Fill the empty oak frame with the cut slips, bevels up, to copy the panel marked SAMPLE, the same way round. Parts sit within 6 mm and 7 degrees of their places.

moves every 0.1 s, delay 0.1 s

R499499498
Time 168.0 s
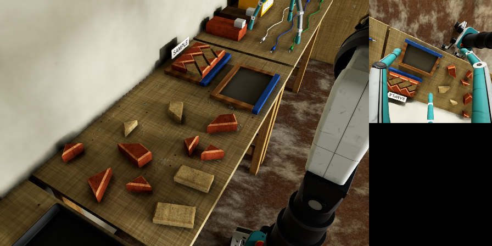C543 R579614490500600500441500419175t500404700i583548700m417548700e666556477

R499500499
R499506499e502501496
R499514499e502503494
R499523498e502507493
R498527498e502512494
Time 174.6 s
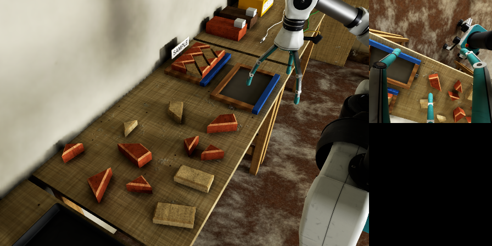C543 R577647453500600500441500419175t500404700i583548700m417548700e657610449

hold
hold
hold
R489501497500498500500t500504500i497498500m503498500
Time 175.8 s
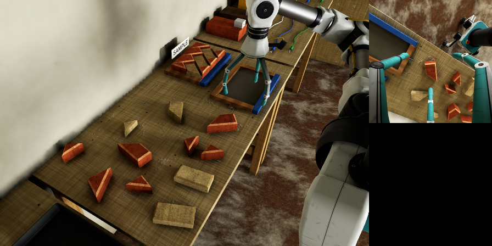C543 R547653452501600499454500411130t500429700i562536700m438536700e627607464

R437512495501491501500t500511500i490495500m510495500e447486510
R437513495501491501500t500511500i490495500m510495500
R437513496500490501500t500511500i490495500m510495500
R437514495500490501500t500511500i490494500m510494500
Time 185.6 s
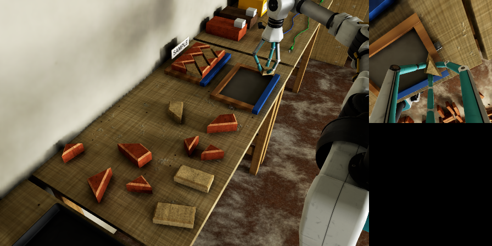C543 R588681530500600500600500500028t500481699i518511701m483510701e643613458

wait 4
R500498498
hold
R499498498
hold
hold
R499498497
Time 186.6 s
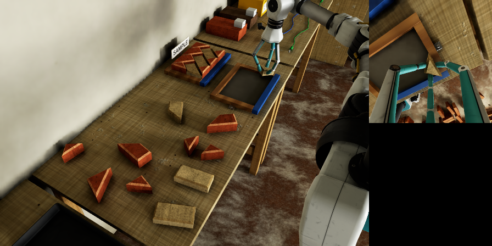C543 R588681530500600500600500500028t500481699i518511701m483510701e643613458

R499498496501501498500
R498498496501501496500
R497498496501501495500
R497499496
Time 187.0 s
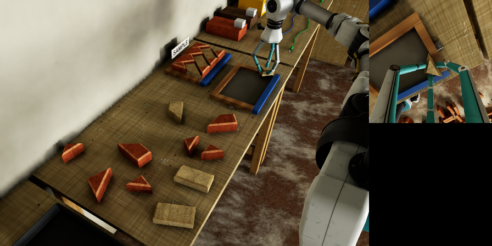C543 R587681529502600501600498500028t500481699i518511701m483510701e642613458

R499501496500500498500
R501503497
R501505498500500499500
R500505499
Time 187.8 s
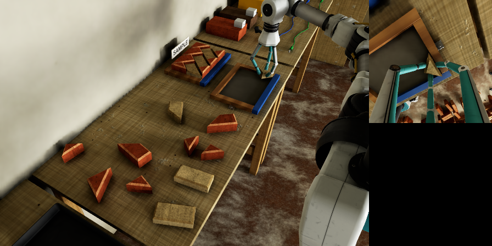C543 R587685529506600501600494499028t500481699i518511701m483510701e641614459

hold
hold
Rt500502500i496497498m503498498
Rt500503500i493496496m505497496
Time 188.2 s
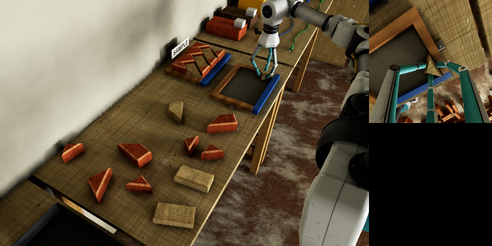C543 R587686529506600501600494499028t500481700i519511701m482510701e641614459

Rt500504500i491495496m506496496
Rt500503500i495497499m503498499
Rt500501499i500500501m501500501
R500498498t500500499i501501501m500501501
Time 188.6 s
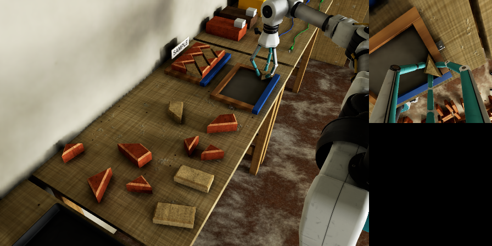C543 R587686529505600501600495499031t500479701i519511700m481511700e641614459

Rt500499499i501501500m499501501
Rt500498500i502501500m498501500
Rt500497500i502501500
Rt500492500i506503500m493504500
Rt500488500i509505499m490505499
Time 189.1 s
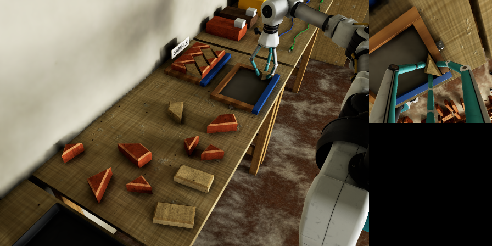C543 R587686529506600501600495499039t500475700i523513701m478513701e641614459

R500498499t500485500i512507499m487507499
Rt500484500i514508499m486508499
hold
hold
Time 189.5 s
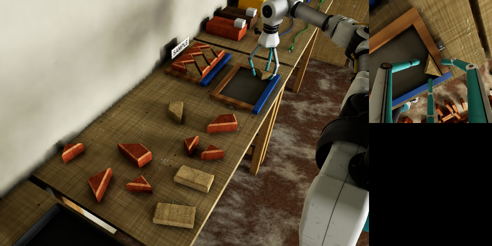C543 R587686529506600501600495499075t500456700i538522700m462522700e641614459

hold
R500486497
R498475493
R490469478500498501500
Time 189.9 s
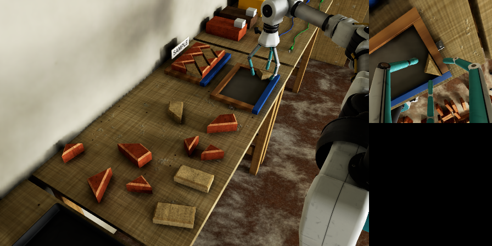C543 R587682528505600501600495499079t500455700i539523700m461523700e641613459

R481474461500495500500
R473483447500493500500
R470491440499492500500
R469496437499492501500
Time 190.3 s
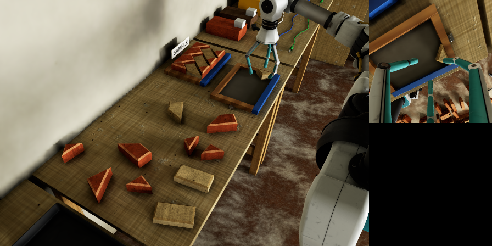C543 R579676514505600502600495506079t500455700i539523700m461523700e645613457

R469498437498492501500
R469499436498492501500
R469499437498492501500
R469499437499492501500
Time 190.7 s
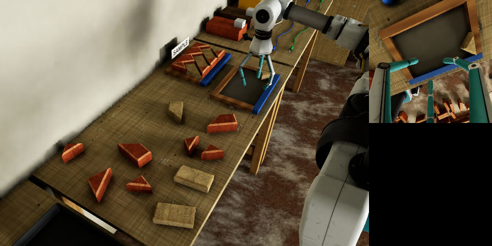C543 R568676492504600501599496516079t500455700i539523700m461523700e647613456

R468498437499492501500e491497505
R468499437499492501500e488496507
R468498437498492501500e483496509
R469499437498492501500e480496510
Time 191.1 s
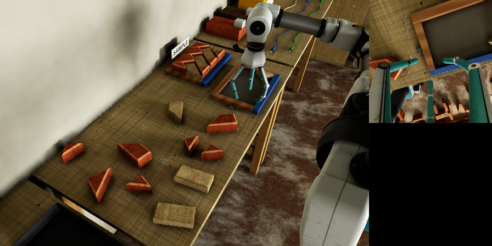C543 R558676471503600501597497525079t500455700i539523700m461523700e643612458

R469499438499492501500
R469498438499492501500
R469498437499492501500
R469498437499492501500
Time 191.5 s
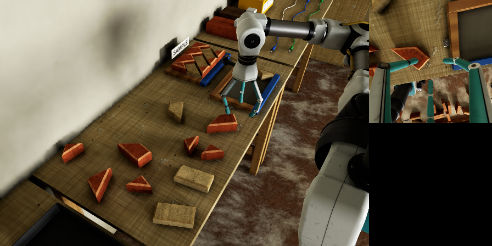C543 R547676450502600501594498534079t500455700i539523700m461523700e633610462

R468499437499492501500
R469499437499492501500e451493511
R469499437499491500500e444490509
R469499437499492501500
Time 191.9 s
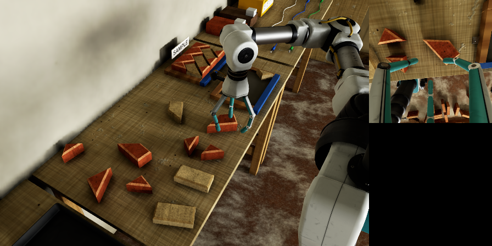C543 R536676429502600501590498543079t500455700i539523700m461523700e615608466

R469499437499492501500
R469499437499492501500
R469499438499492501500e432493495
R469499439499492501500
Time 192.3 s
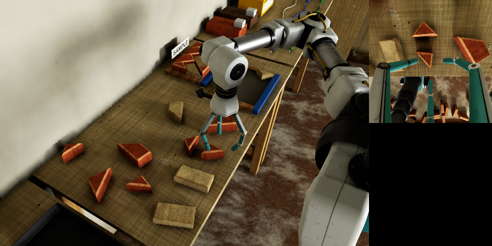C543 R525676408501600500586499552079t500455700i539523700m461523700e590605466

R471499441500492501500
R474499448499493501500
R479501456499494501500
R487505471
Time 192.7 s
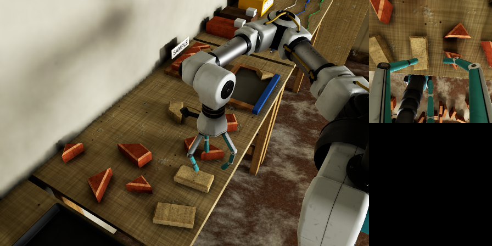C543 R516676390500600500581500559079t500455700i539523700m461523700e568603461

R493509483
R498508493
hold
hold
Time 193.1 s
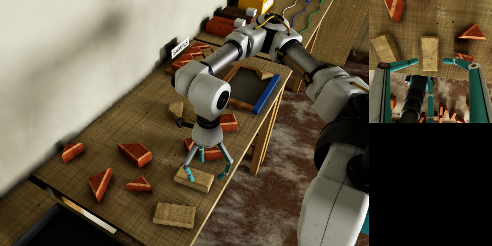C543 R514679386500600499580500560079t500455700i539523700m461523700e564604460

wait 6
R500500499
hold
hold
R500506498501499500500
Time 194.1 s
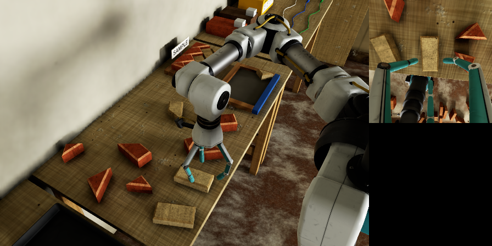C543 R514679386500600499580501560079t500455700i539523700m461523700e564604460

R499513498
R500519497501499499500e498507500
R499519498
R500516499
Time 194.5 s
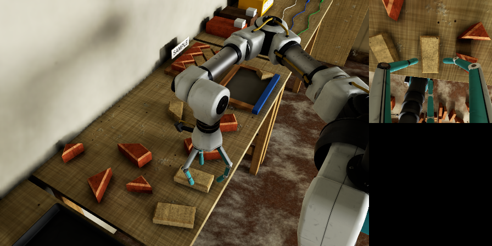C543 R514684386500600500579500561079t500455700i539523700m461523700e562606459

R500513499
R500508499
hold
hold
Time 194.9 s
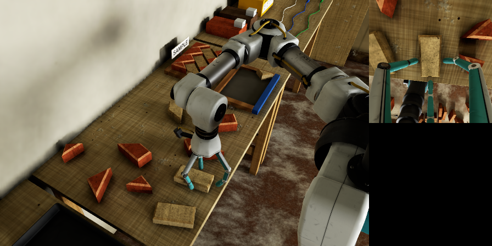C543 R514688386501600500579499561079t500455700i539523700m461523700e562608459

hold
Rt500503500i498498500m502499500
Rt500509500i493496500m507496500
Rt500512500i490494500m510494500
Rt500501500i499499500m501499500
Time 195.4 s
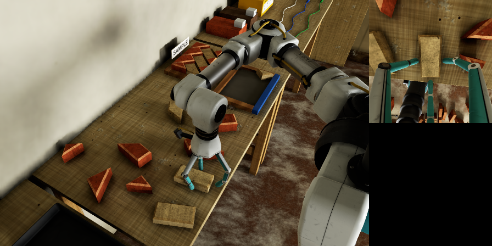C543 R514688386500600500579499561069t500460700i535520700m464521700e562608459

Rt500508498i490494498m510494498
R501500499t500521495i475485493m523487493
Rt500533490i460477485m539478486
Rt500533490i461475485
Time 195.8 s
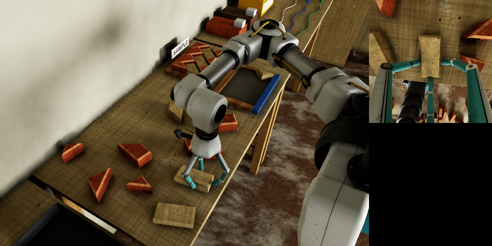C543 R514688386500600500579499561055t500464699i531519699m474515698e562608459

Rt500531491i462474485
Ri462473485
hold
Ri463472485
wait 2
R500486499
R501473501
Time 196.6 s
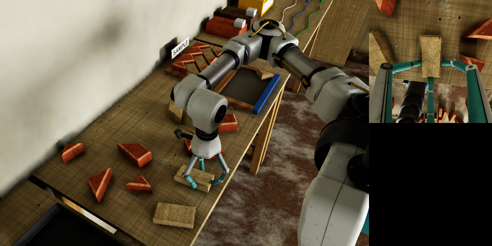C543 R514688386501600500579499561054t500466698i530520699m475515698e562608459

R506460510500502501500i463471485
R512455522500505501500
R521465539500508500500
R527478551500511500500i463470484m531482488
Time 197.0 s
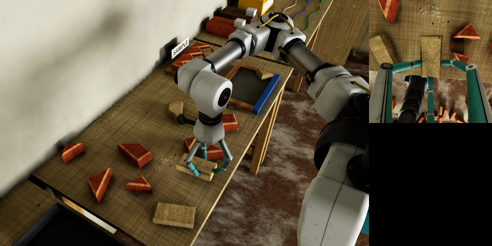C543 R517675393500600500582500557054t500465698i530520699m476515697e572602462

R532491558501512500500e577502516
R532496560501513500500
R533498560501513500500
R532498560501513500500
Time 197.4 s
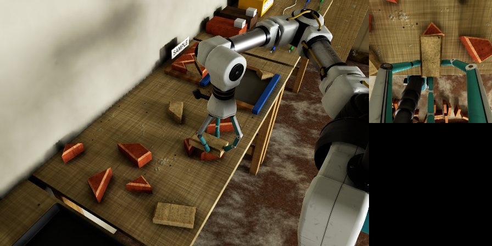C543 R528673413500600500590500544054t500465698i531519699m476515697e598604467

R532498560501512500500
R532498560501512500500
R532498560501513500500i463469484
R532498560501513500500
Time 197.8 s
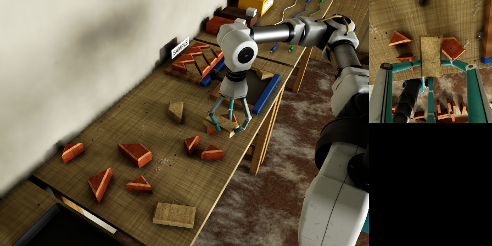C543 R539673434500600500595500531054t500465698i531519699m476515697e621608465

R532498560501513500500
R532498560501512500500
R532498560501513500500
R533497560501513500500
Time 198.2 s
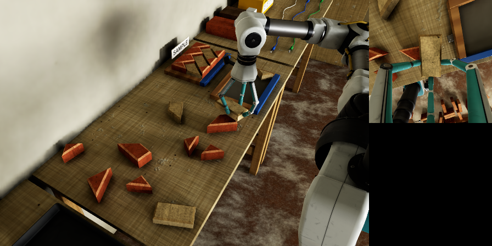C543 R549673455500600500599500516054t500465698i532518699m477515697e638611460

R533497561501513500500
R532497561501512500500
R532498561501512500500m529482489
R532498560501512500500
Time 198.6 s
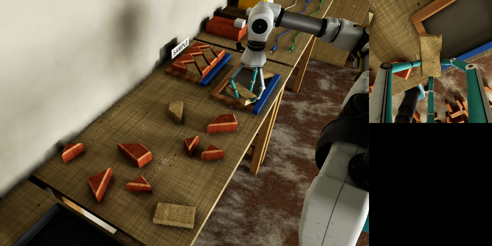C543 R560673477500600499600500501054t500465698i532518699m477515697e646613456

R532498560502513500500
R532497560502513500500
R531497559502513500500
R531498556501512500500m528482489
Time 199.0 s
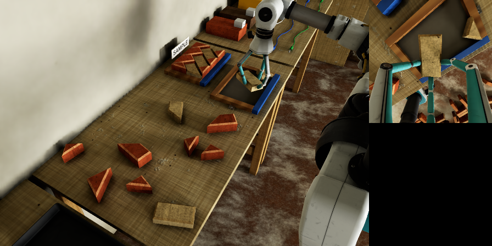C543 R571673498500600500599500486054t500465698i532518699m477515697e649613455

R527499549501510500500
R522500540501508500500
R514504526502506500500
R508508513
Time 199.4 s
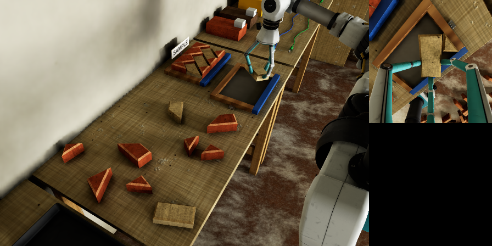C543 R579674513500600499597500475054t500465698i532518699m477515697e647613456

R503507503
R501502499501500500500i462470483m527482490
R500498498
hold
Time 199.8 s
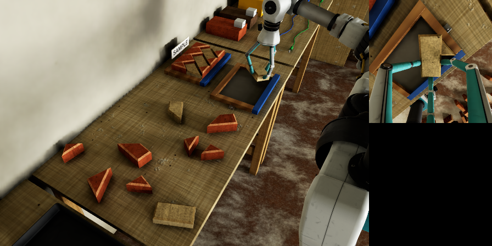C543 R580677515500600500597500474054t500465698i531518699m476514697e648613456

R500497498501500500500
hold
hold
Rt501531492i462469483m526483490
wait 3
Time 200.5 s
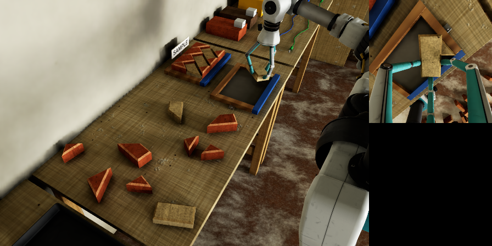C543 R580677515500600500597500474054t500465698i531518699m476514697e648613456

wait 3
R499498498
R498500497502501500500t501531492m525484491
R498502497
R499503497
R499503498501501500500
R500504498
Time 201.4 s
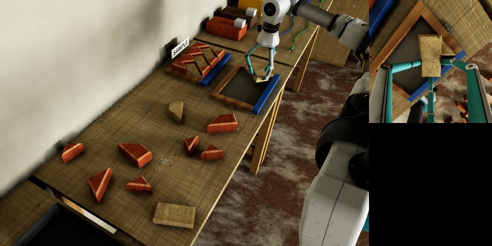C543 R579678514500600502596500473054t500465698i531518699m476514697e648613455

R500504498
R500504498
R500504499t501531491i462469482m524484491
R500504499
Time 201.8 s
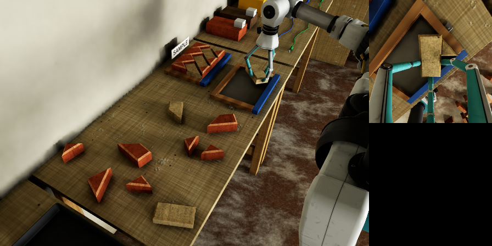C543 R579680514500600502596500473054t500465698i531518699m476514697e648614455

R500504499
R500503498
R500503498
R500503498
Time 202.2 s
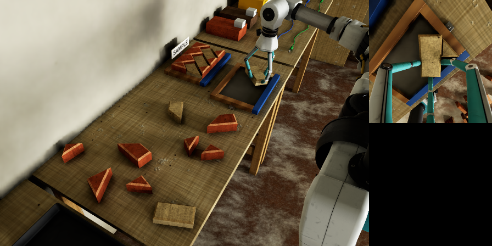C543 R579683515500600502596500473054t500464698i531518699m476514697e648614455

R500504498t501531492i462468482m523484491
R500504498
R500504498
R500503498
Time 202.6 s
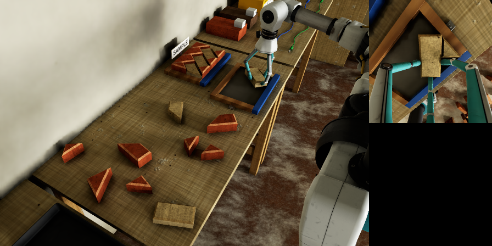C543 R579685514500600502596500473054t500464698i531518699m476514697e648614455

R500502498
Rt501531492m522485492
hold
hold
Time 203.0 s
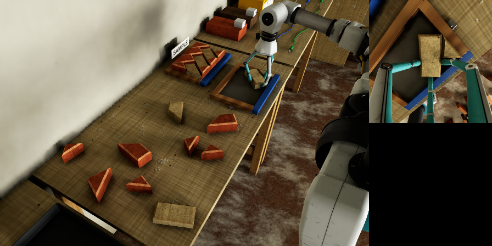C543 R579686514500600502596500473055t500464699i531518699m475514697e648614455

R500499499t501516497i480483494m511492497
R500498499t500501500i500500501m500500501
R500498499500500500500t500499500i501500500m499500500
Rt500499500i501500500m499501500
Rt500499499i501500499m499501499
Rt500498500i502501500m498501500
Rt500493500i505503500m490505501
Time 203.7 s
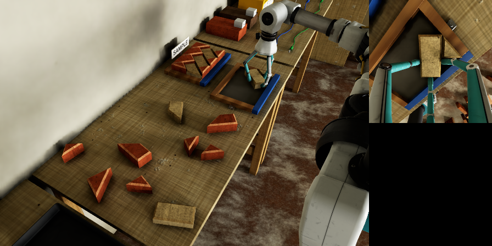C543 R579686514500600502596500473060t500461698i534520699m473516697e648614455

Rt500493501i505502500m490505501
Rt500497501i503501500m492505501
R500496498
R500486497m498501501
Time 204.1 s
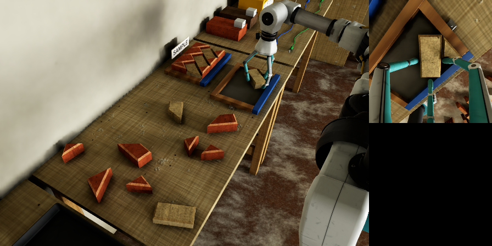C543 R579686514500600502596500473075t500456699i538522699m463521699e648614455

R498475494
R489470480
R479473464500499500500
R470482450
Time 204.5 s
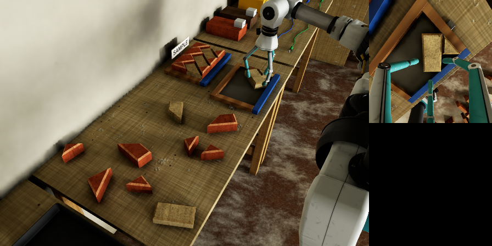C543 R576678509500600502596501473075t500456699i538522699m462522700e648613455

R466490444
R465496441499499500500
R465499440499498500500
R465499440
